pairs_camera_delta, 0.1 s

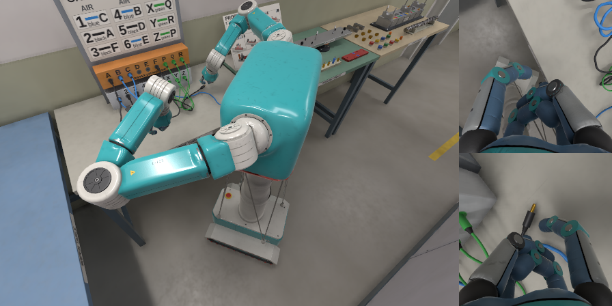R -123 -390 1205, -28 16 95, 43 90 -2, 0, tips 0 18 95, 15 0 123, 0 -16 67, -15 0 123. L -260 -88 809, -30 41 86, -74 -67 5, 0, tips 0 -18 95, 15 0 123, 0 16 67, -15 0 123. Base. Camera 1597, 1 -62 -78

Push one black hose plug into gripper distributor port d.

R: position x=-9 y=+2 z=-4 rotation rx=-1.7 ry=+8.3 rz=+8.9 thumb thumb_x=+0 thumb_y=+5 thumb_z=-11 index index_x=+0 index_y=+0 index_z=+0 middle middle_x=+0 middle_y=+0 middle_z=+9 ring ring_x=+0 ring_y=+0 ring_z=+0 | L: position x=+0 y=+0 z=+0 thumb thumb_x=+0 thumb_y=-6 thumb_z=-10 index index_x=+0 index_y=+0 index_z=+0 middle middle_x=+0 middle_y=+1 middle_z=+9 ring ring_x=+0 ring_y=+0 ring_z=+0 | base forward=+0 left=+0 turn_left=+0.0
